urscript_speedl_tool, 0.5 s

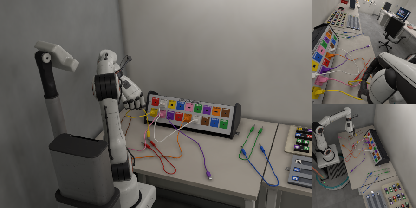R -162 977 1685, 10 96 26, 63 14 -77, 0, tips 25 56 155, 27 74 157, 9 64 89, -14 61 80, -31 59 72. Base. Camera 1178, -3 50 87, 100 7 0

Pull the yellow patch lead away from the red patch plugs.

speedl(in_tool([0.042, 0.016, -0.077, -0.08, 0.00, 0.12]), a=5)
rq_move(254)
set_thumb([0.000, 0.000, 0.000])
set_index([0.000, 0.000, 0.000])
set_middle([0.000, 0.000, 0.000])
set_ring([0.000, 0.000, 0.000])
set_little([0.000, 0.000, 0.000])
set_base([0.000, 0.000, 0.000])
